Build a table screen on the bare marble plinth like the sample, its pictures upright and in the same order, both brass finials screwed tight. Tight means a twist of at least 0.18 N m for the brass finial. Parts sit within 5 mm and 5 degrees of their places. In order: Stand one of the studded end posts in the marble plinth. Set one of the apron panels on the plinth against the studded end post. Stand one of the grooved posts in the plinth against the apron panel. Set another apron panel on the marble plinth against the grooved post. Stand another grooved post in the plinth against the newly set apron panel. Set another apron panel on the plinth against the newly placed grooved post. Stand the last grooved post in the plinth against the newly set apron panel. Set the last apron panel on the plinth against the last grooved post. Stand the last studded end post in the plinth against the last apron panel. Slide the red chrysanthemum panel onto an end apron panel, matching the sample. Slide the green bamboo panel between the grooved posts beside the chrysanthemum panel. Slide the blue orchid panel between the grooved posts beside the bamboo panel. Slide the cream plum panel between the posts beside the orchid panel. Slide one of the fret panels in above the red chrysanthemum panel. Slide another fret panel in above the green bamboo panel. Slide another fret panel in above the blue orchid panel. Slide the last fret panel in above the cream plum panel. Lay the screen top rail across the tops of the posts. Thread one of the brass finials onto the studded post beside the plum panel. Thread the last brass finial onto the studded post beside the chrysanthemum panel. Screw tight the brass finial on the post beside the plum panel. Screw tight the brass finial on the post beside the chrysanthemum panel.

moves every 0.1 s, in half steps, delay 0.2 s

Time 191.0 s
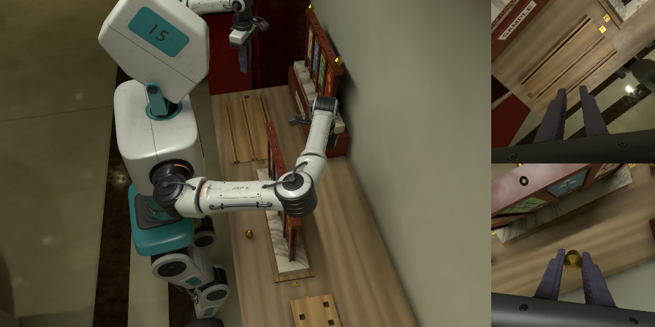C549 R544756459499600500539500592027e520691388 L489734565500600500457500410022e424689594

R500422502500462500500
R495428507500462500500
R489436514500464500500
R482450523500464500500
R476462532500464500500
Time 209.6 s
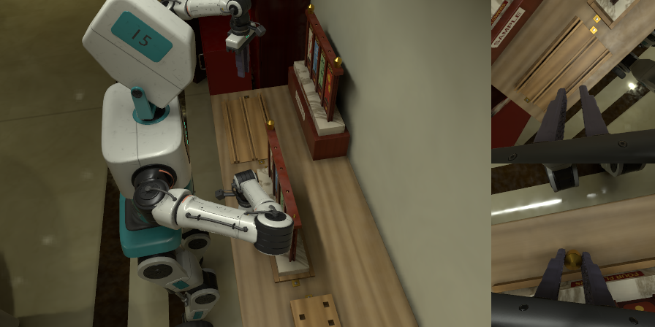C549 R489801435500600500515499599027e504701369 L487734558500600500451500413022e424689591

R525396484498476502500e468438464
R525396486500476502500e465452466
R527398486500476500500e465460466
R527398484498476500500e469464470
R527398484498476500500e470466475
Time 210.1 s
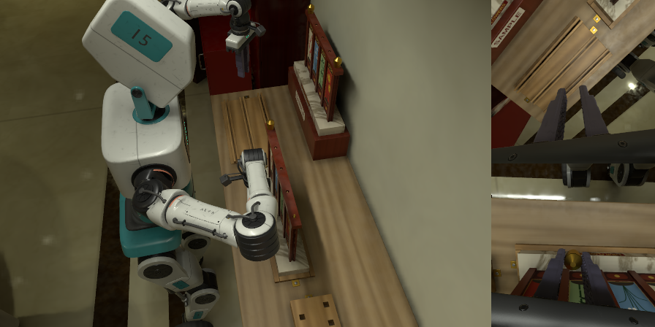C549 R496772431500600501493499600027e495686358 L487734558500600500451500413022e424689591

R525398484500476500500e471470481
R527398484500476500500
R534402479498474500500
R545414473498474500500
R565444463500474500500
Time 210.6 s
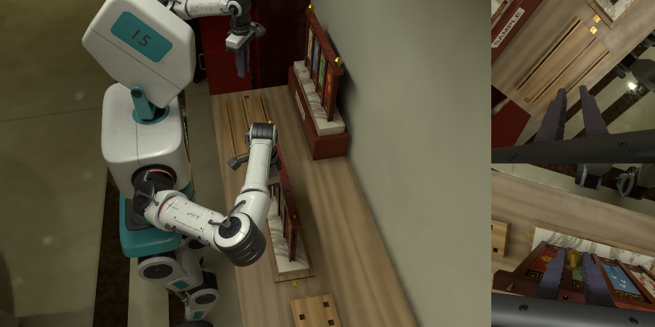C549 R504744426500600500470500595027e488679353 L487734558500600500451500413022e424689591

R581478451500474500500e494512485
R582504449498478500500e498516487
R570516457498482498500e501518492
R550516470498486498500
R532512481498490498500
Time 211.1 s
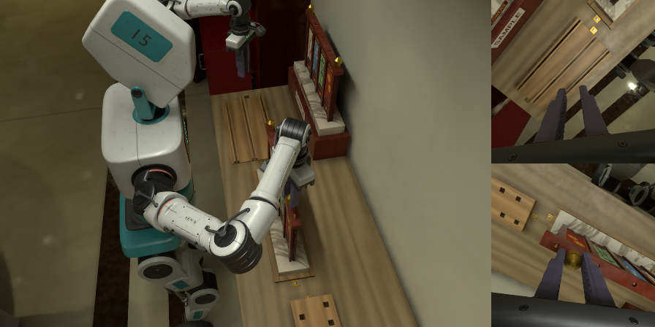C549 R523738414499600500450499586027e487682350 L487734558500600501451500413022e424689591

R516508491
hold
R500500500
hold
R498500500 L500500500500500500520
R490502496 L501500496500496500500
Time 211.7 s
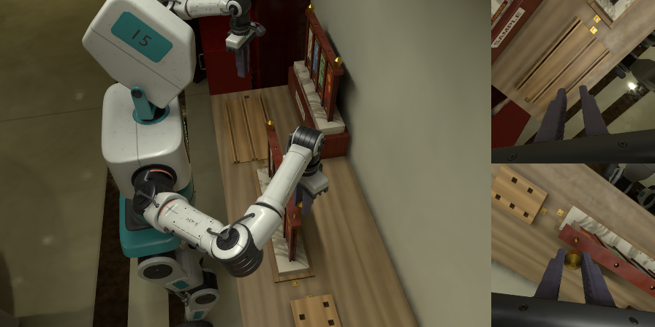C549 R527740412500600500446500584027e487683349 L487734558500600501451500413022e424689591

R481502491 L504500490500490500500
R478504488 L507498481500482500500
R478504486 L509498473500474500500
R487506492 L512498468500468500500
R496508497 L514500464500466500500
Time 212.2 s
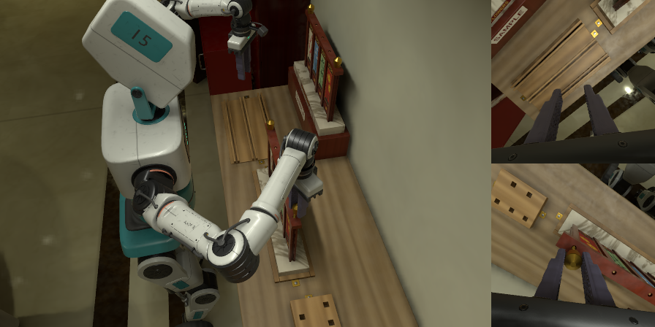C549 R523741409500600500446501584027e484685346 L488734554499600501463500407042e426687590

R500510500 L514500464500464500500
R500510500 L514498466500462500500
R500510500 L512496464498464498500
R500508500 L512498464498464498500e517478487
L514498464500464500500
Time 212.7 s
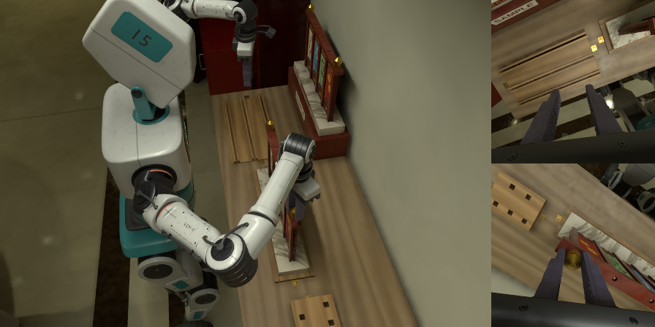C549 R522744409500600500446500584027e484686345 L492733545500600500496500400042e433683587

L514498464500464500500
R500502500 L514498464498464500500
L514498466500464500500
L514500464500462500500
L515498462500462500500
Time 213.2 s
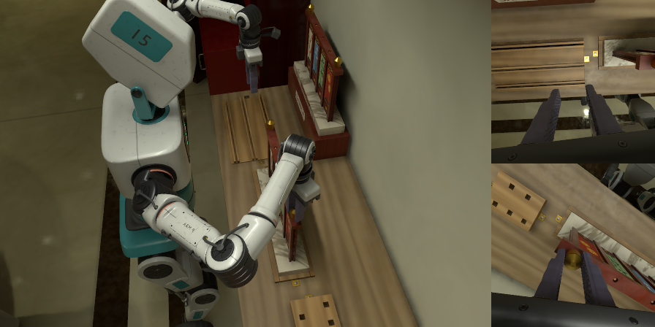C549 R522744409500600500446501584027e484686345 L495733535499600500530501405042e439677582

L514498464500464500500
L514498466498464498500
L512498464498464498500
L512498464500464500500e519476475
L514498464500464500500
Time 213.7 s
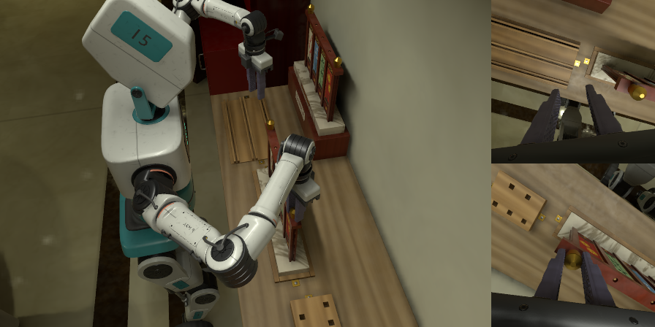C549 R522744409500600500446500584027e484686345 L499732525500600500561500421042e445673576

L514498464500464500500
L514500464500464500500
L514498464500464500500
L514498464498464500500
L514498464498464500500
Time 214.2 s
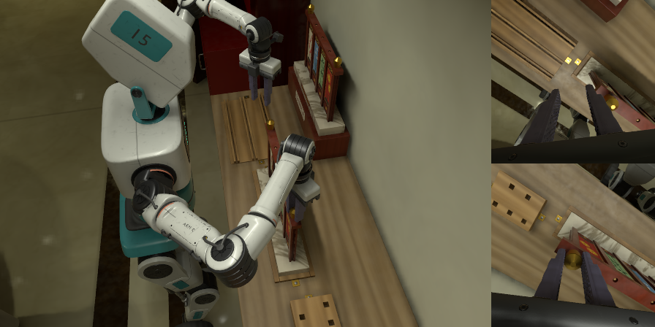C549 R522744409500600500446500584027e484686345 L503732515500600500584500446042e451667569

L514498466500464500500
L514498464500464500500
L514498464500464500500
L514500464500464500500
L512500466500466500500
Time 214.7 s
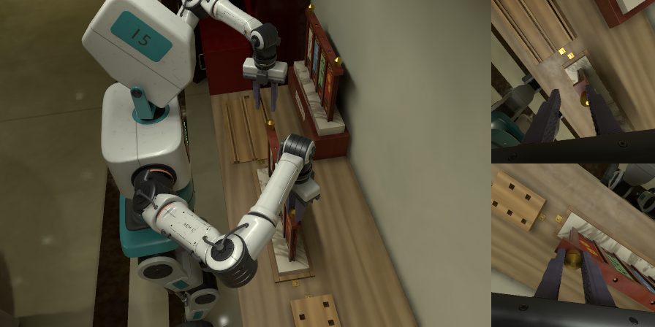C549 R522744409500600500446500584027e484686345 L506731505500600500598500478042e456664560

L511498471500470498500
L507498481500480498500
L504500487500488500500
hold
L502500498
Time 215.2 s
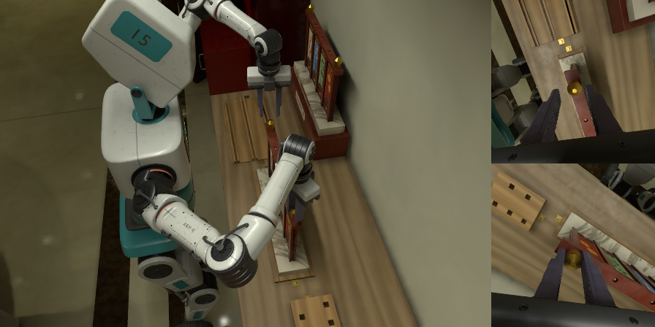C549 R522744409500600500446500584027e484686345 L509731498500600500600500501042e459661554

L500500500498500500500
L500500500
R500502500500508500500 L500502500
R500502500500546500500 L502512500
R500502500500586500500e496490501 L502526500e502502498
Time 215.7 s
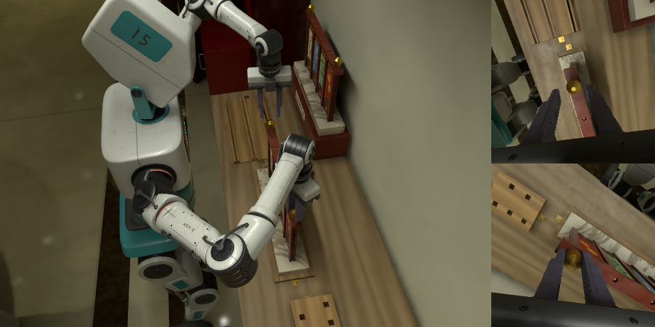C549 R522744409500600500447500585027e484686345 L509731498500600500600500502042e459661554

R500502500500604500500 L502542500
R500502500500608500500 L500552500
R502502500500610500500e494488499 L500548500
R502502500500610500500 L502534500
R500502500500610498500 L500516500
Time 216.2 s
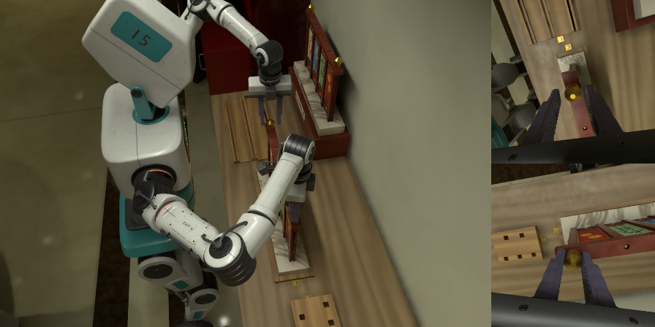C549 R522744409500600499536501593027e483683346 L509742498500600500600500502042e461664555

R500502500500610498500e492488499 L500506500
R500502500500608498500
R502502500500608500500
R502502500500610500500e494488501
R500502500500610498500
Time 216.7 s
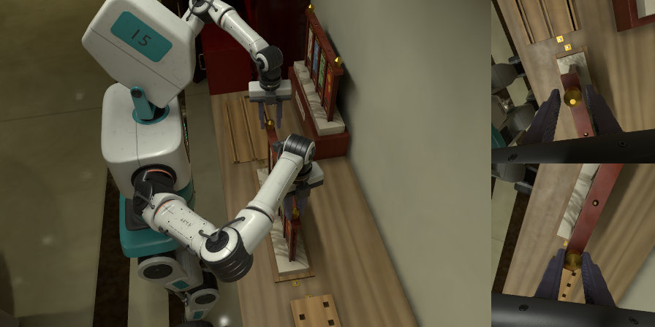C549 R522744409499600500598501518027e482681346 L509744498500600500600500502042e461665555

R500502500500608498500
R502502500500608498500e493484503
R502502500500610500500
R500502500500610500500
R500502500498608498500 L500500500
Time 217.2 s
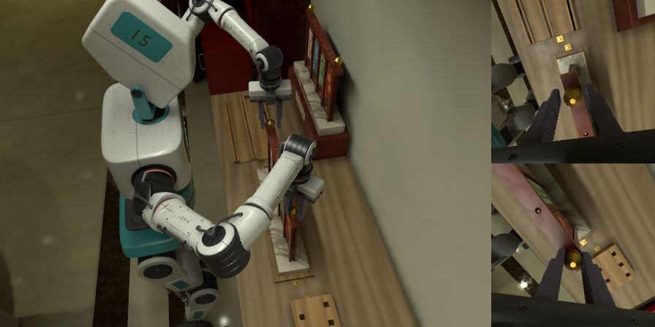C549 R522744409499600500574500433027e481678347 L509744498500600500600500502042e461665555

R500502500498608500500
R500502500500610500500
R500502500500610500500e500500500
R500502500498608500500e504508499
R502502500500608500500
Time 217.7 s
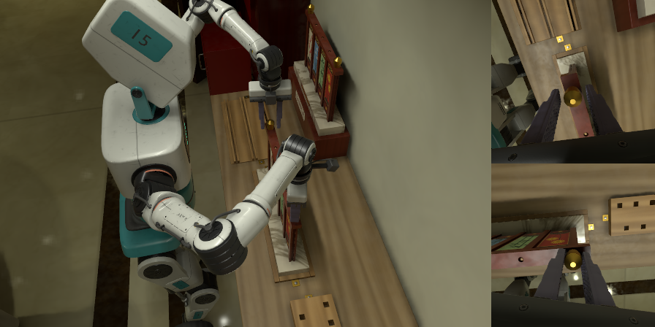C549 R522744409500600500471500404027e480675347 L509744498500600500600500502042e461664555

R500502500500608500500
R500502500500610500500e502502500
R500502500500610500500
R502502498500602500500
R500502500500564500500
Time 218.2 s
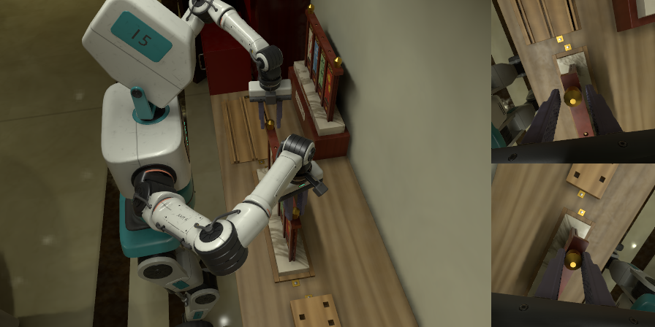C549 R522744409500600500403500475027e480676347 L509744498500600500600500502042e461664555

hold
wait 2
R502504500500500500511 L500500500500500500460
L500500500500500500460
L500500500500500500460
L502500500500500500462
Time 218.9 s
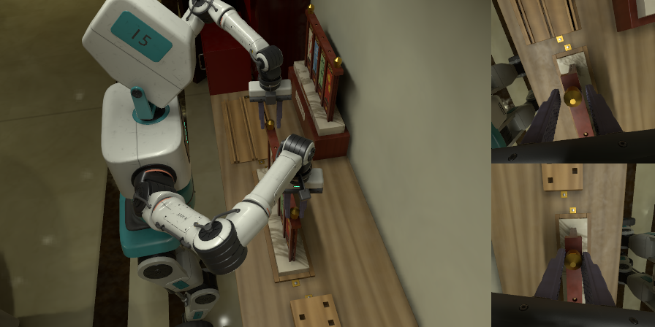C549 R522744409500600500400500504027e480675347 L509744498500600500600500502042e461664555

hold
R500498500
R500498500500476500500 L500500500500524500500
R500498500500432500500 L500500500500566500500
R500500500500402500500 L500500500500596500500
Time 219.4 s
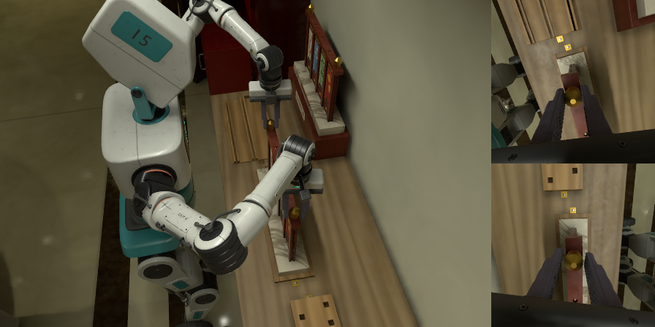C549 R522745409500600500400500501038e480675347 L509744498500600500600500500027e461665555

R500500500500394500500e505510497 L500500500500606500500
R500500500500394500500 L500500500500608500500
R500500500500392500500 L500500500500608500500
R500500500500392500500 L500500500500606500500
R500500500500392500500e504508499 L500500500500606500500e505518505
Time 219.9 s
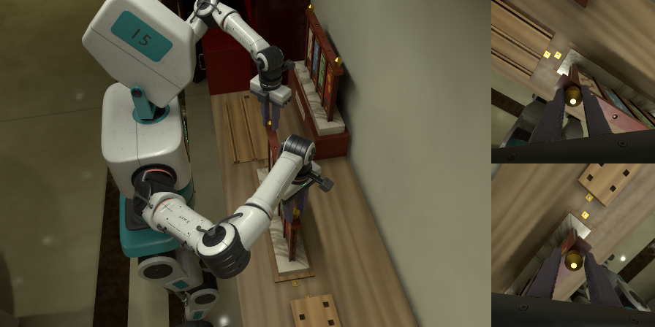C549 R522744409500600500430500429038e481678346 L509744498500600500569500428027e464671558

R500500500500392500500 L500500500500608500500
R500498500500394500500 L500500500500608500500
R500500500500394500500 L500500500500608500500
R500500500500392500500e502508498 L500500500500606500500
R500500500500392502500 L500500500500606500500
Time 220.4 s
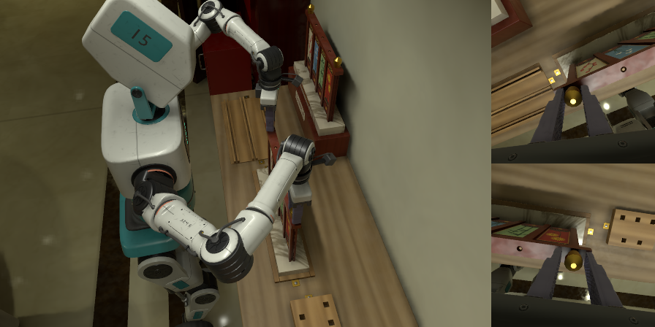C549 R522744409500600500533500406038e483683345 L509744498500600500466500406027e467678560

R500500500500392500500 L500500500500608498500e503514505
R500500500500392500500 L500500500500608500500
R498500500500394500500e502506498 L500500500500608500500
R500500500500394500500 L502500500500608500500
R500500500500392500500 L500500500500608500500
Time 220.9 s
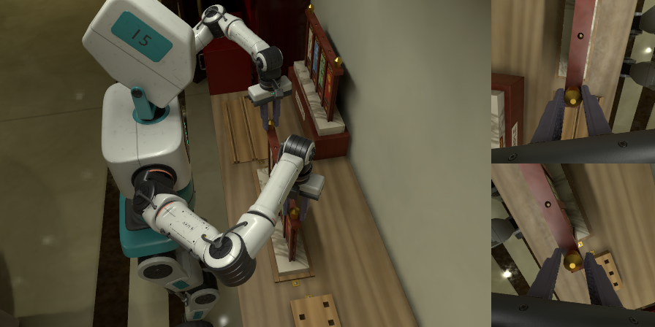C549 R522744409500600500598500478038e483685345 L509744498500600500402500478027e469683561

R500500500500392500500 L500500500500606498500
R500500500500392500500e502506500 L500502500500606498500e502512502
R500500500500392500500 L500502500500608500500
R500500500500394502500 L500502500500608500500
R500500498498394502500e504506501 L502502500500608500500
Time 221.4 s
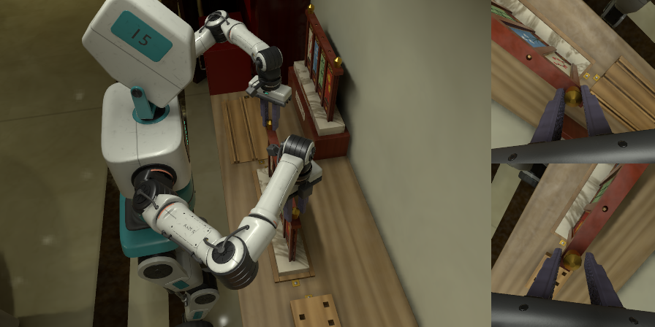C549 R522744409500600500570500571038e484687345 L509744498500600500429500571027e470688561

R502500500500392500500 L500502500500608500500
R500500500500392500500 L500502500500608500500
R500500500500394500500e502506500 L500502500500606500500e504510501
R500500500500416500500 L500500500500582500500
R500500500500458500500 L500500500500540500500
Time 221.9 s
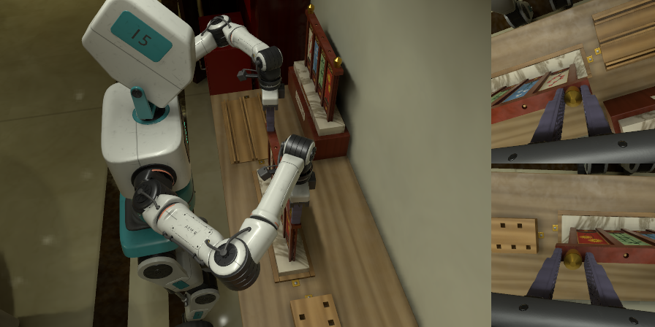C549 R522744409500600500478500598038e485690345 L509744498500600500523500597027e471692561

R500500500 L500500500500512500500
hold
hold
R500500500500502500462 L500500500500498500511
hold
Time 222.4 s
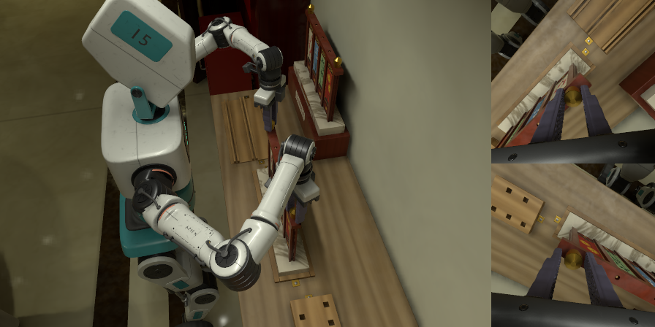C549 R522744409500600500451500587038e486690345 L509744498500600500549500587027e472692561

R500500500500500500500 L500500500500500500500
hold
hold
hold
R500500500500524500500 L500500500500476500500
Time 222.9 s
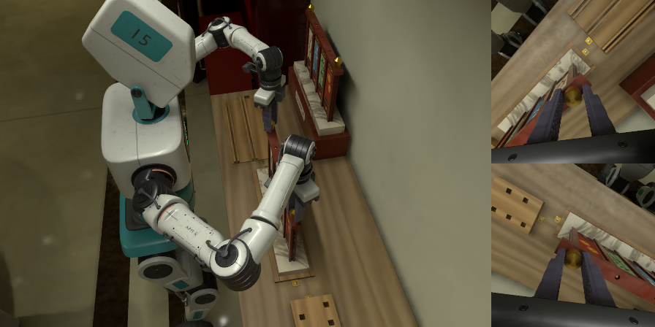C549 R522744409500600500452500588027e486690345 L509744498500600500549500587038e471692561

R500500500500566500500 L500500500500434500500
R500500500500596500500e496492499 L500500500500404500500
R500500500500606500500 L500500500500396500500
R500500500500608500500 L500500500500394500500e494482501
R500500500500608500500 L500500500500394500500
